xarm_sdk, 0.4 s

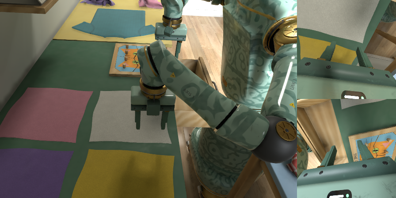R 425 -7 876, 1 0 -100, 100 -5 1, 60. L 516 326 840, 0 1 -100, -100 4 0, 60. Base. Camera 577 760 1307, -9 -76 -65, -100 7 5
right.set_servo_cartesian([425.1, -7.3, 875.9, 179.5, -0.1, 86.9])
right.set_gripper_position(467)
left.set_servo_cartesian([515.7, 326.0, 840.4, 179.8, 0.5, -92.2])
left.set_gripper_position(464)
base.move(0.0, 0.0, 0.0)

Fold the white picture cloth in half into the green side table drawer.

right.set_servo_cartesian([435.6, 3.4, 869.7, 179.6, -0.1, 86.9])
left.set_servo_cartesian([520.2, 322.5, 836.0, 179.7, 0.5, -92.2])
base.move(-0.2, 0.0, 0.0)
